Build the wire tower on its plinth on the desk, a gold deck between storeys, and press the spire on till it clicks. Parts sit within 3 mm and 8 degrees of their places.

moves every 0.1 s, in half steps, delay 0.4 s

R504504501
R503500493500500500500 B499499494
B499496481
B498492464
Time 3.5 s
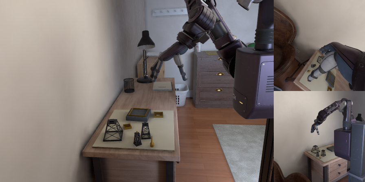C519 R523549415499600502400499507081t513490603i518589604m503590605r489590602l476588586e568483473

B498489449
B498486439
B498485433
B498485436
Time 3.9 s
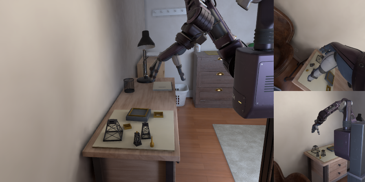C519 R522549418500600502401499510081t513490603i518589604m503590605r489590602l476588586e569483475

B499486442
B500489451
B500493466
B501497484
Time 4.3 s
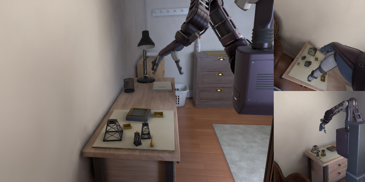C519 R527549441499600503404499528081t513490603i518589604m503590605r489590602l476588586e582483491

hold
hold
hold
hold
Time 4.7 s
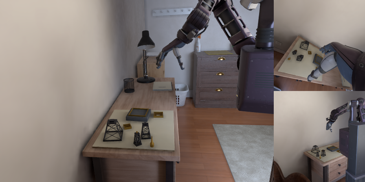C519 R530549459500600502409499540081t513490603i518589604m503590605r489590602l476588586e594484504

hold
hold
hold
R504500501
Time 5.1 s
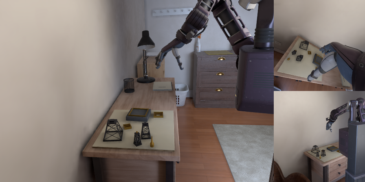C519 R530549458500600502409499540081t513490603i518589604m503590605r489590602l476588586e595484505

hold
hold
R505502503
hold
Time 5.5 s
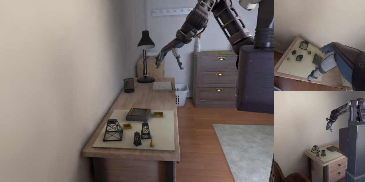C519 R530549459500600502409499540081t513490603i518589604m503590605r489590602l476588586e595484505

Ri501500500r500487501l500496502
Ri502500500m501500500r500463494l502476506
Rm502500500r502447471l505451493
Rr502457456l506449470
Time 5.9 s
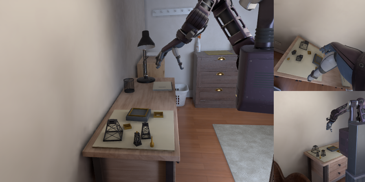C519 R530549459500600502409499540081t513490603i518589604m503590605r489590602l476588586e595484505

Rr502481462l504469460
Rr501496481l501492469
Rl500501488
R504502501t500503501i500496501m500496500r500500496l500501496
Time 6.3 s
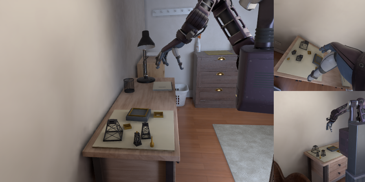C519 R530549459500600502409499540081t513490603i520589604m505590605r490544588l479551588e595485505

R496508503t500512501i500492501m500488500
R485518505m500488500r500500497
R469530507500498500500t500506500i500495500m500495500
R455540508500494502500t500503500i500495500m500497500
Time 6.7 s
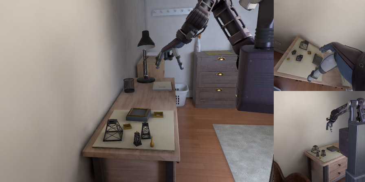C519 R530549459500600502409499540081t513489603i520589604m505590605r492533559l482533551e595485505

R439552510500490502500t500504500i500497500m500497500
R429560512500486502500t500501500m500498500
R421566515499486504500i500499500e409562479
R421566515499486504500t500499500e410572485
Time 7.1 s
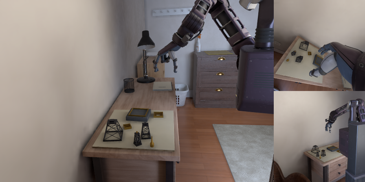C519 R525553459500600502408499540067t513500604i520580605m505579605r492534555l482533550e591486505

R421568514499484504500e408590494
R421568514501484504500e411598491
R420570516501486504500e419594479
R421568514501486504500e425596474
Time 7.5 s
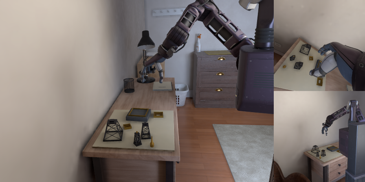C519 R510564461499600502405498531063t513502604i520577605m505577605r492534555l482533550e580494505

R423566513499484504500e427608478
R425566513499484504500e432608471
R425568515501486504500e436608458
R425568515501486504500e442604445
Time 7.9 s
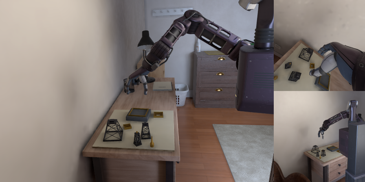C519 R493578464497600502402497522063t513502605i520577605m505577605r492534555l482533550e569507507

R435564513501486504500e449602442
R447556509499486506500e458600444
R466542506499486506500e468592453
R483532507501490504500e474580456
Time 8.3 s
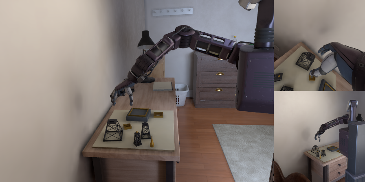C519 R477590466496600501401496511063t513502605i520577605m505577605r492534555l482533550e559523506

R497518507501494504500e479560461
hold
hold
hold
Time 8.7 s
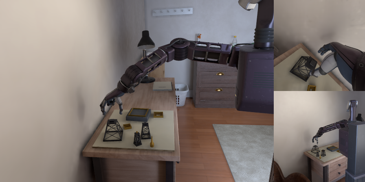C519 R466601467494600500400494502063t513502605i520577605m505577605r492534555l482533550e554537502

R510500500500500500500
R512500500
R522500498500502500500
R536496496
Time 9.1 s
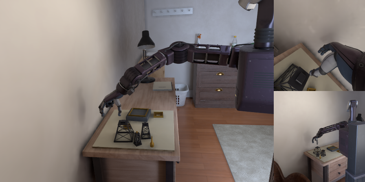C519 R465602468493600500400493500063t513502605i520577605m505577605r492534555l482533550e554541502

R553494491500506500500
R567494489500506500500
R563500489502506500500
R549508492502506500500
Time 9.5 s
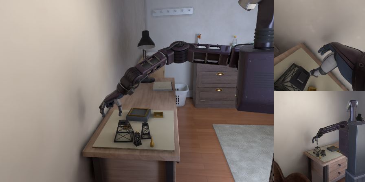C519 R466602467493600500400493500063t513502605i520577605m505577605r492534555l482533550e554541503

R530510495
hold
hold
hold
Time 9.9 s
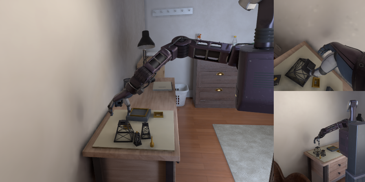C519 R476601465493600501400493504063t513502605i520577605m505577605r492534555l482533550e557535508

hold
hold
R509502503
hold
hold
R509502503
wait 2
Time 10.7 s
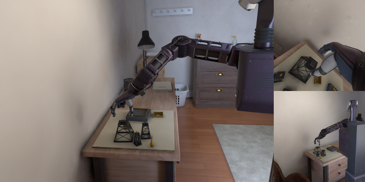C519 R478602464493600501400493505063t513502605i520577605m505577605r492534555l482533550e557535508

R506516501t500503500i500497500m500497500
R504532501t500505500i500498500m500498500
R504546501t500503500i500497500m500498500
R505550503t500508500i500496500m500496500l501500499
R507544505t500499500i500499500m500499500l501500500
R509532503
hold
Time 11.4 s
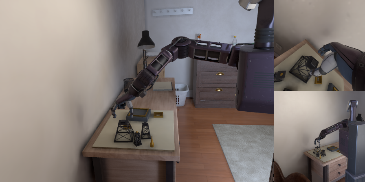C519 R478605464493600501400493505059t513504605i519575605m505575605r492534555l482533550e557537508

hold
R507502503
hold
hold
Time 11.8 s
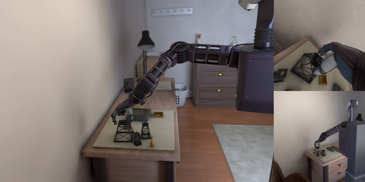C519 R478613465493600501400493505054t513506605i519573605m505573605r492534555l482533550e556542507

Rt500505500i500495500m500495500
hold
Rm500495500
Rt500504500i500495500m500495500
Rt500504500i500495500m500495500
Rt500504500i500495500m500495500
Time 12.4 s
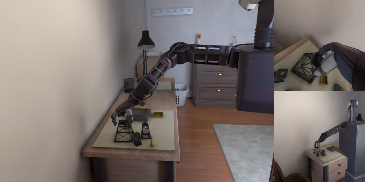C519 R478613465493600501400493505055t513505605i519573605m505573605r492534555l482533550e555543507

Rt500499500i501500500m500495500
Rt500503500i500499500m500498500
Rt500509499i500497499m500497499r500500499l500500499
Rm500498499r500500498l500500498
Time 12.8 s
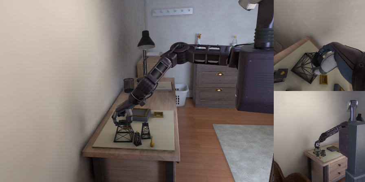C519 R478613465493600501400493505044t513510605i519567605m505566605r492534555l482533550e555543507

R509498503t501509499i500495500m500497499
R509490505t501508499i500494500m500495499r500500498l500500498
R513478514t501509500i500493500m500494499r500500498
R517464530500502500500t500511499m500493498l500500498
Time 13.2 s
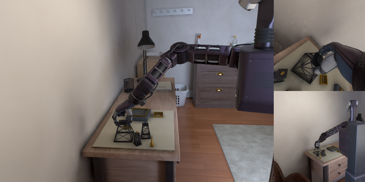C519 R478613465493600501400493505041t513511604i520565605m505564605r492534555l482533550e555543507

R523458553500506500500t500513498i499493499r500501498
R530458578500508500500
R533466598500508500500t501515497i499492498m499492498r500501498l500501499
R537476607500508500500
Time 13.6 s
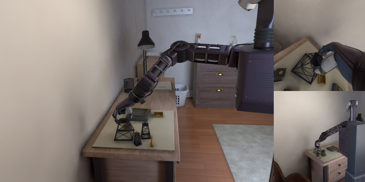C519 R478610466493600501400493505038t513513604i520564606m505563605r492533552l482533547e556541508

R537482611500508500500t502517497i499491498m500491497r500501498l500501498e528494536
R539488609500508500500t502518496
R539490609502508500500t502520496i499490498m500490497r500501498
R539494611502508500500
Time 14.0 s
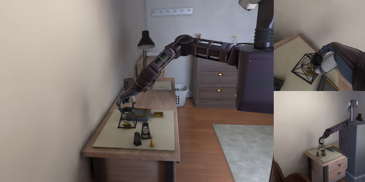C519 R483602481493600501401493510037t512513604i520564605m505563605r492534551l482534546e563535519

R536500603500508500500r499501498l500501499
R531510588500508500500
R525516561
R516520536502506500500
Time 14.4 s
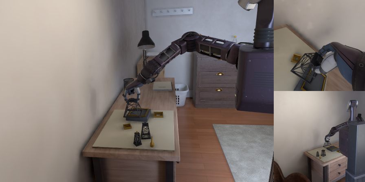C519 R489600503493600501401493515037t513514604i519563605m506563605r492535549l482534544e575533531

R511518516
R509510505
hold
R508502501
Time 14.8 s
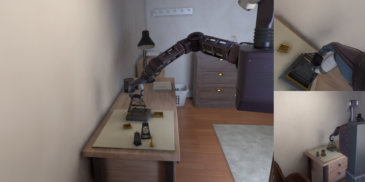C519 R493602519493600501402493519037t513514604i519563605m506563605r491536547l481535543e584534538

hold
hold
R511506496
R517508491500498500500
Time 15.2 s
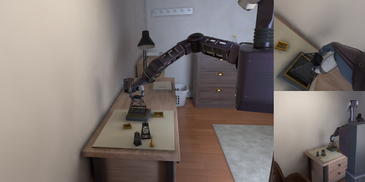C519 R494603520493600502403492521037t513514604i519563605m506563605r491536547l481535543e584536539

R517506491
hold
hold
R506502501
hold
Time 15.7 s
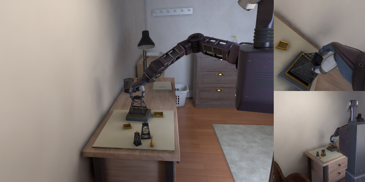C519 R495604519493600502402493521037t513514604i519563605m506563605r491536547l481535543e585536539

hold
R506502501
R506504499
R506508499
R506510501
R506510501
R506510501
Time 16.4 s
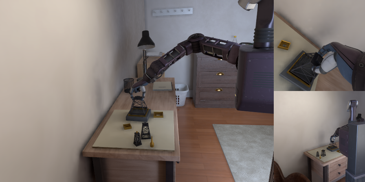C519 R495604519493600502402492520037t513514604i519563605m506563605r491536547l481535543e585536540

R506510501
R506508501
R506506501
R506506501
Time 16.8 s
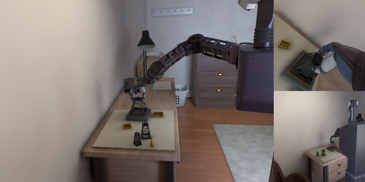C519 R495606519493600502402493520037t513514604i519563605m506563605r491536547l481535543e584537539

hold
hold
Rt500510499i500495500m499495499
Rt500501500i500499500m500499500
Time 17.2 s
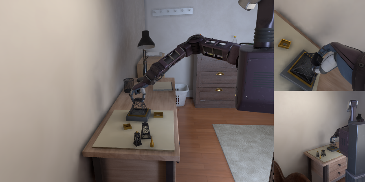C519 R495607519493600502402492520036t513514604i519563605m506563605r491536547l481535543e584538539

Rt500498500i500502500m500502500
Rt500496500i500504500m500504500
Rt500490500i500511500m500512500r500500501l500500501
R508504501t500482500i500518500m500518500r500500503l501498503
Rt501482499i500513500m500514500r500498505l500499503
Rt500492500r500499503l501498504
R506494501t500501500r500498505l500499503
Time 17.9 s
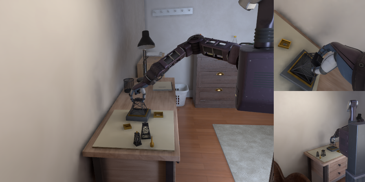C519 R495607519493600502402492520043t512511604i519566605m505566606r491536547l481535543e584538539

R508486501500502500500l501499503
R511476502500510500500e467484475
R516470501500518498500r500500502
R527464502498528498500l500500501
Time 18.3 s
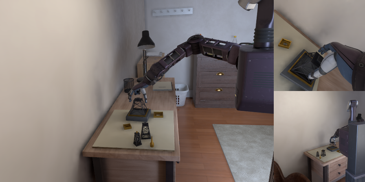C519 R495607519493600502402493520075t513494604i519581605m505581606r491535551l482533547e584538540

R537464502498536498500
R547472504498540498500
R553480503500542498500
R557490502500542498500
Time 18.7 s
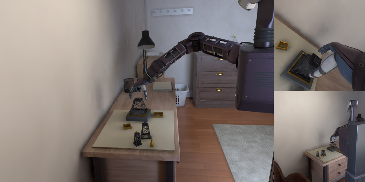C519 R497602519493600502404493528071t513497605i519581605m505581606r491534555l482533549e585534539

R557496502500542498500
R558506504498542498500
R556516505498540498500
R549530504497540496500e457504475
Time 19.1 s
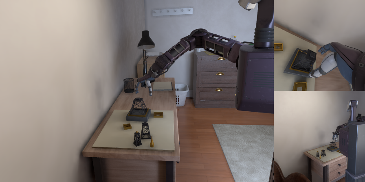C519 R505596519494600502415494553071t513497605i519581605m505581606r491534556l482533550e588530540

R543540503497540496500e443494463
R533546502500542498500e431490453
R527550502500542498500e429502453
R521554503500542498500e424508446
